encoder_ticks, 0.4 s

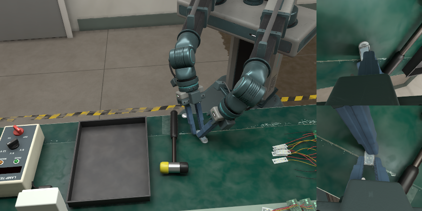R joints -27 127 131 18 -70 -44, 682 224 16, 18 42 -89, 92 -39 0, 19. L joints 17 100 131 29 -88 49, 695 249 21, 17 -46 -87, 88 -32 34, 0. Torso joints 490. Camera 1289 630 789, -53 -51 -68, -66 75 -4
1746,127,131,2255,1253,1550,19,2245,100,131,2381,1045,2602,0,490

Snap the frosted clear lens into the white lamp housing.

1745,127,132,2252,1252,1551,16,2248,100,131,2389,1043,2598,0,489
